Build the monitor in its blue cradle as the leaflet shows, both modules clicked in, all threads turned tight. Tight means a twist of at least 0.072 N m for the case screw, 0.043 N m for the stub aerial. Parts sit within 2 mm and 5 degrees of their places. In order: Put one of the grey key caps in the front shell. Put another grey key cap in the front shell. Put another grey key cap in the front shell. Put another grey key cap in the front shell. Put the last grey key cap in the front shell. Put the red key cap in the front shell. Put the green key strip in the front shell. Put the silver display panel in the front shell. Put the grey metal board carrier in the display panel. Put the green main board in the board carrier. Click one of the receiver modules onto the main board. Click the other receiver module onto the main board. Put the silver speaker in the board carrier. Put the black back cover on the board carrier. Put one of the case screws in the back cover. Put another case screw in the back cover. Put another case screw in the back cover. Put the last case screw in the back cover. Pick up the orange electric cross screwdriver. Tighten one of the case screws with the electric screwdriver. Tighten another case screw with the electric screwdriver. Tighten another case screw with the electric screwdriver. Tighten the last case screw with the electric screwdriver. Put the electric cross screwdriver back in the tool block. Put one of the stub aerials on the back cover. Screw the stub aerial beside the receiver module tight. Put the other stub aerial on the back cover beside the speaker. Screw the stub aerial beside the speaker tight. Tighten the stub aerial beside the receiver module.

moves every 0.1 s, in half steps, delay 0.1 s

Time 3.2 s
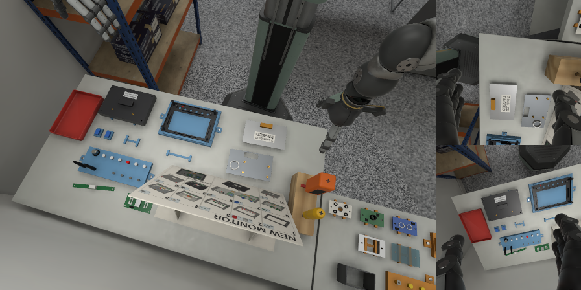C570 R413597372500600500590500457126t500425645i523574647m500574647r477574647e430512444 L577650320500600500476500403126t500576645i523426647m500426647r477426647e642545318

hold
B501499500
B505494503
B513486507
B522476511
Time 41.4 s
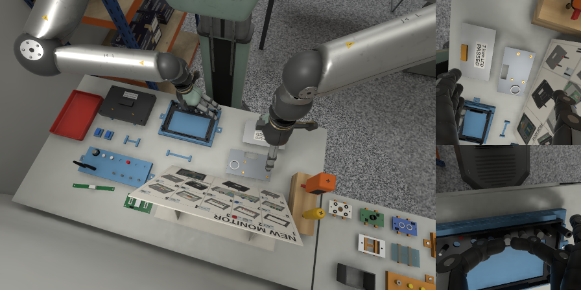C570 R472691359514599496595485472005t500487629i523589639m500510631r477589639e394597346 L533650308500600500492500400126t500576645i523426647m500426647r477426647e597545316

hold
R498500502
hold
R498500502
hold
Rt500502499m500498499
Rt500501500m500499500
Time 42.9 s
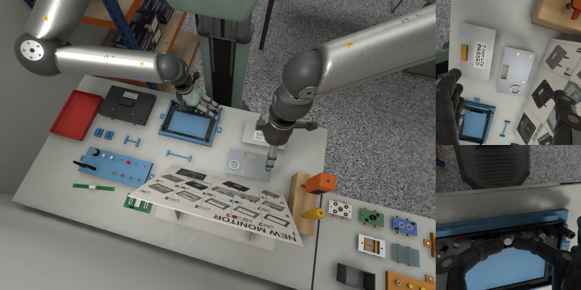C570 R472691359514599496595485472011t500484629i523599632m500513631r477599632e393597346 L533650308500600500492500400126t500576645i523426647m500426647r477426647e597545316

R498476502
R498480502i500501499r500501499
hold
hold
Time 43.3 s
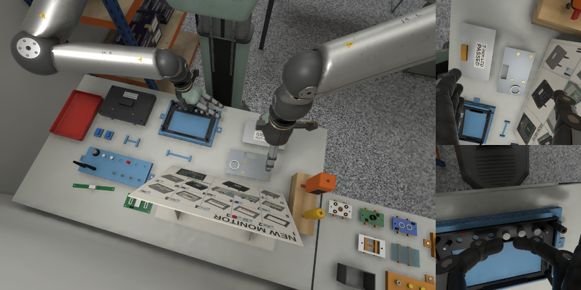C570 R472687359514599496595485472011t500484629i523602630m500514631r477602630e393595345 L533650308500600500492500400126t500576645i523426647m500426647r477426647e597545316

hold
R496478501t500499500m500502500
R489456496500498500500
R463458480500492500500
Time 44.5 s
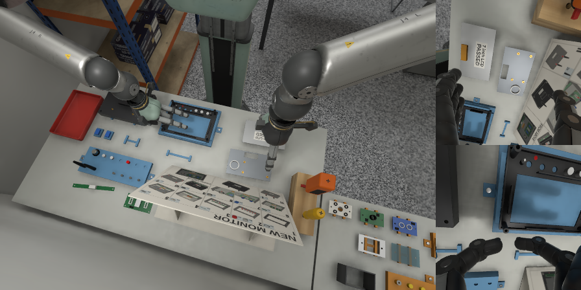C570 R435679336515599500599485496015t500483629i523603629m500516630r477603629e365577366 L533650308500600500492500400126t500576645i523426647m500426647r477426647e597545316

R412500446500482500500e478480528
R412500446498482500500e486484520
R414500448498484500500e491482512
R415500450500484500500
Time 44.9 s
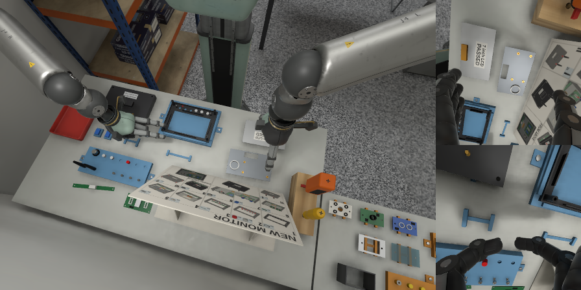C570 R416679324516599502598484509015t500483629i523603629m500516630r477603629e361573371 L533650308500600500492500400126t500576645i523426647m500426647r477426647e597545316

R412500448500484500500
R414502448498484500500
R424512454498484500500
R447528467500490500500
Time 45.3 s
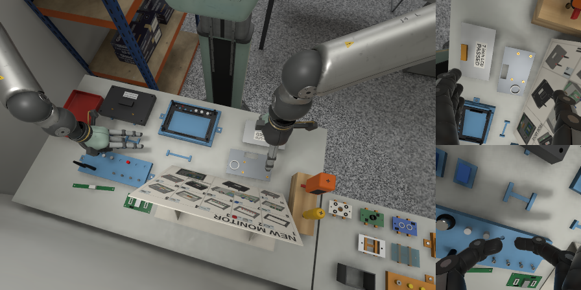C570 R397680313516599503596484522015t500483629i523603629m500516630r477603629e362572370 L533650308500600500492500400126t500576645i523426647m500426647r477426647e597545316

R476540485500496500500
R491528498498498502500
hold
R503498503
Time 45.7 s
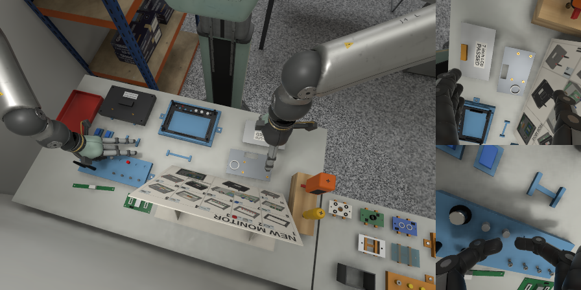C570 R394686310516599504596484524015t500483629i523603629m500516630r477603629e363575368 L533650308500600500492500400126t500576645i523426647m500426647r477426647e597545316

hold
hold
hold
hold
hold
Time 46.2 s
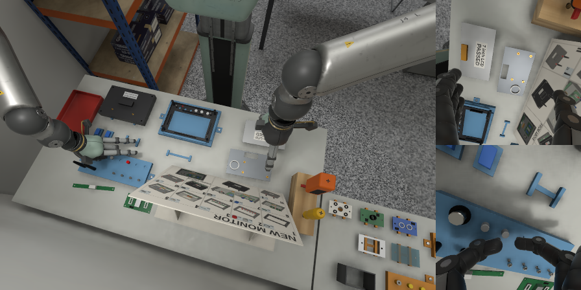C570 R394686310515599504596484524015t500483629i523603629m500516630r477603629e363575368 L533650308500600500492500400126t500576645i523426647m500426647r477426647e597545316

R502498502
hold
hold
hold
R498510502
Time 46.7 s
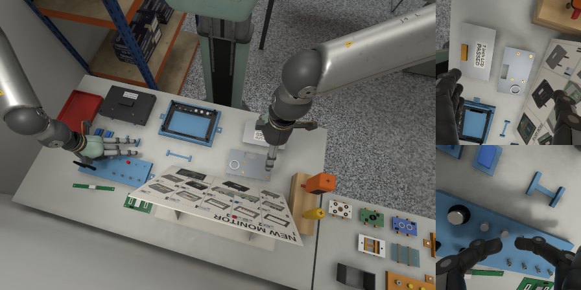C570 R394686310515599503596484524015t500483629i523603629m500516630r477603629e363575367 L533650308500600500492500400126t500576645i523426647m500426647r477426647e597545316

R498520502
R498522502
R500516502
hold
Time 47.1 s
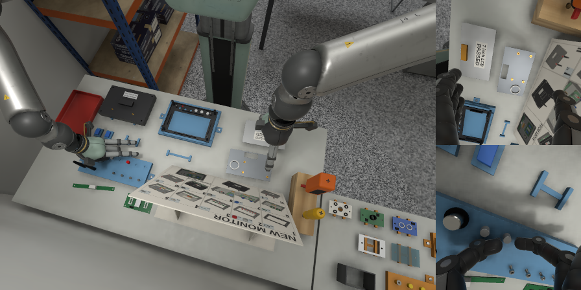C570 R394691310515599504596484524015t500483629i523603629m500516630r477603629e364577367 L533650308500600500492500400126t500576645i523426647m500426647r477426647e597545316

R500500502
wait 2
Rt500502500m500499500
Rt500505500m500495500
Rt500505500
Rt500504500m500495500
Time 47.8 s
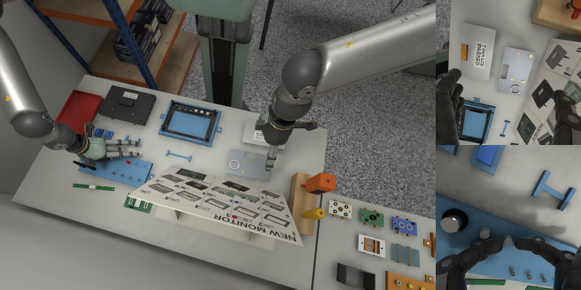C570 R394691310515599504596484524010t500486629i523603629m500513630r477603629e364577367 L533650308500600500492500400126t500576645i523426647m500426647r477426647e597545316

Rt500504500m500495500
Rt500500499i500499501m500498499r500499501
Rt500501498i500495504m500497497r500495504
Ri500494505m500497497r500494505
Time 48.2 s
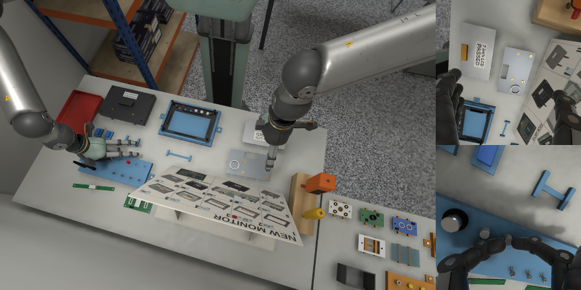C570 R394691310515599504596484524006t500487629i523602630m500511631r477602630e364577367 L533650308500600500492500400126t500576645i523426647m500426647r477426647e597545316

Rt500503499i500494505m500495498r500494505
Ri500494505m500496499r500494505
Ri500494504r500494504
R500496502
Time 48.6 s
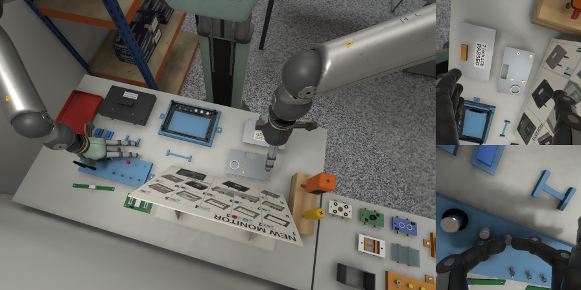C570 R394691310515599504596484524006t500487629i523595636m500511631r477595636e364577367 L533650308500600500492500400126t500576645i523426647m500426647r477426647e597545316

R500486502
R502470502i500497502m500495498r500497502
R505450505e494468501
R513438511500502500500e491462506
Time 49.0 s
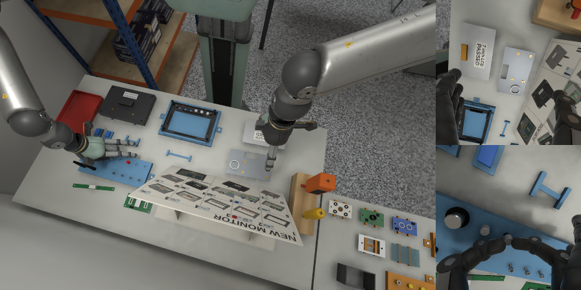C570 R394686310515599503596484524006t500487629i523590639m500511631r477590639e363573368 L533650308500600500492500400126t500576645i523426647m500426647r477426647e597545316

R539448528500508500500e487478517
R566470549502514500500
R581486560502518500500
R585494559500518500500
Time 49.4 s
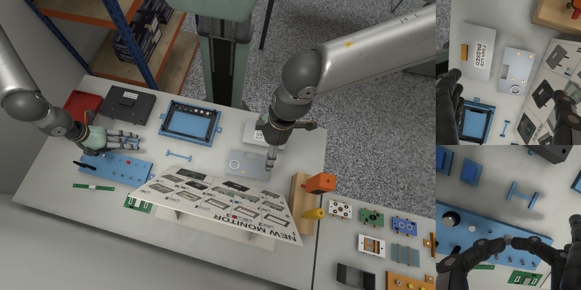C570 R405677318516599503597484516006t500487629i523589640m500511631r477589640e360571372 L533650308500600500492500400126t500576645i523426647m500426647r477426647e597545316

R583498559500516500500
R585498561500516500500
R585498561500518500500e514512480
R585500561502518500500
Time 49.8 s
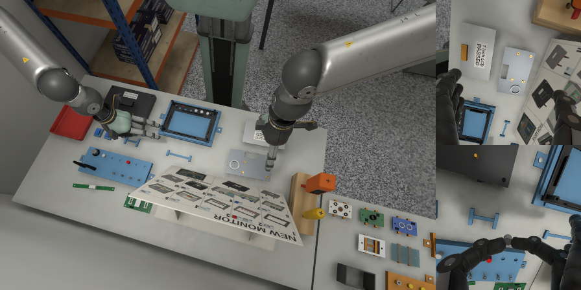C570 R423677330515599500599485503006t500487629i523589640m500511631r477589640e361574371 L533650308500600500492500400126t500576645i523426647m500426647r477426647e597545316

R585500561500518498500
R584498561500516498500
R583498559502516500500
R583498559500518500500e549520444
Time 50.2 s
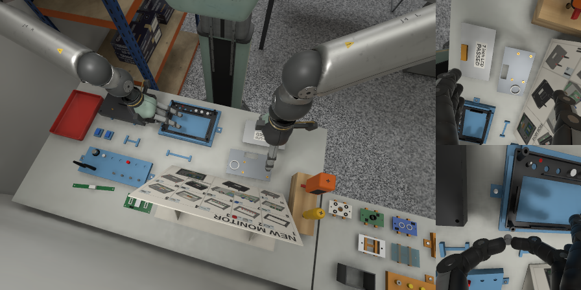C570 R442677343515599498598485490006t500487629i523589640m500511631r477589640e367579363 L533650308500600500492500400126t500576645i523426647m500426647r477426647e597545316

R585500559500518500500
R583504559500518500500
R574520553500516500500
R564538547500512500500
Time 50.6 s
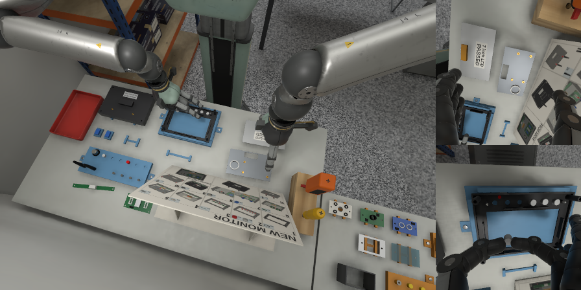C570 R460678356515599496596485477006t500487629i523589640m500511631r477589640e383587350 L533650308500600500492500400126t500576645i523426647m500426647r477426647e597545316

R535550527500508500500
R510550510
R498532502
hold
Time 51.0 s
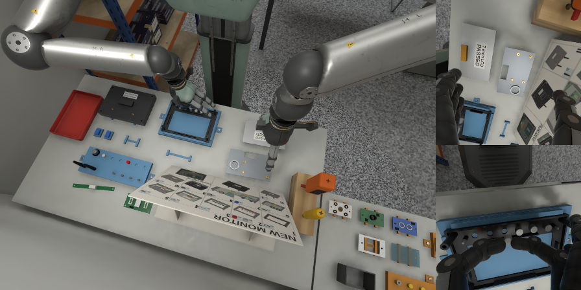C570 R467689360514599496595485472006t500487629i523589640m500511631r477589640e388596349 L533650308500600500492500400126t500576645i523426647m500426647r477426647e597545316

R498500502
hold
hold
R498504502500500502500
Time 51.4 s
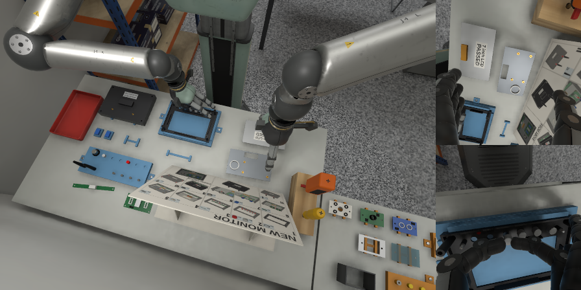C570 R467689360514599495595485473006t500487629i523589640m500511631r477589640e388596350 L533650308500600500492500400126t500576645i523426647m500426647r477426647e597545316

R497508503501500506500
R497508503
R498506502
hold
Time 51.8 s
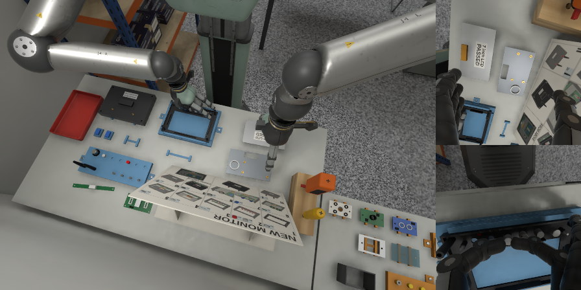C570 R466691360512599496595488472006t500487629i523589640m500511631r477589640e389597349 L533650308500600500492500400126t500576645i523426647m500426647r477426647e597545316

hold
hold
hold
R499500504
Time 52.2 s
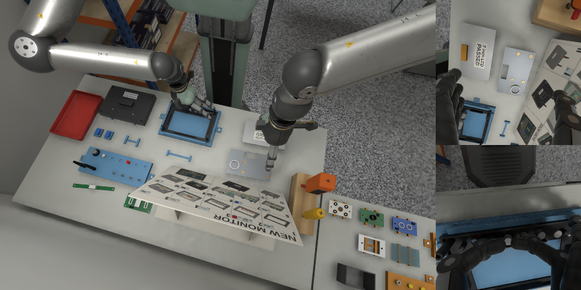C570 R466691360512599496595488472006t500487629i523589640m500511631r477589640e390597349 L533650308500600500492500400126t500576645i523426647m500426647r477426647e597545316

R497500505
hold
R498500502
hold
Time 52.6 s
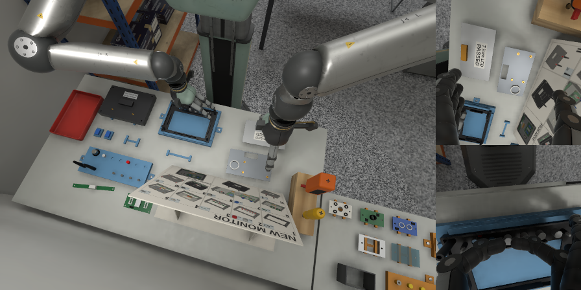C570 R466691361512599496595488473006t500487629i523589640m500511631r477589640e389597349 L533650308500600500492500400126t500576645i523426647m500426647r477426647e597545316

hold
Rt500501499m500497498
Rt500500501m500499500
Rt500499500m500501500
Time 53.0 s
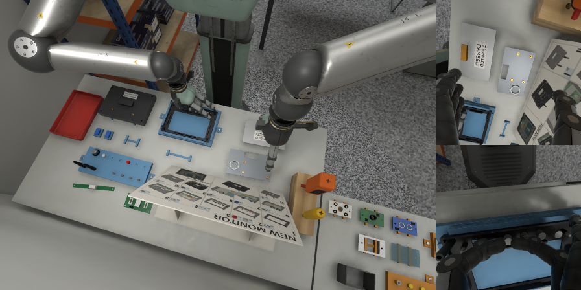C570 R466691360512599496595488472006t500487629i523589640m500511631r477589640e389597349 L533650308500600500492500400126t500576645i523426647m500426647r477426647e597545316

hold
Rt500498500m500502500
Rt500498500m500502500
Ri500506496m500502500r500506496
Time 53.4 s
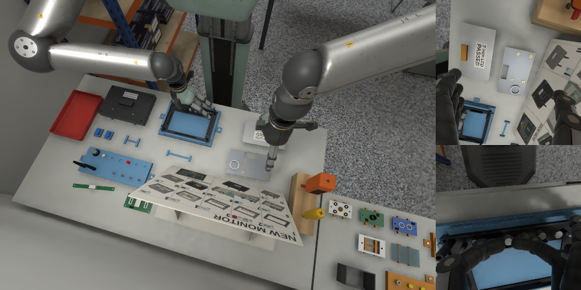C570 R466691360512599496595488473008t500486630i523589640m500512631r477589640e389597349 L533650308500600500492500400126t500576645i523426647m500426647r477426647e597545316

Ri500510493r500510493
Ri500511492r500511492
Ri500508494m500500499r500508494
R498492502i500505496r500505496
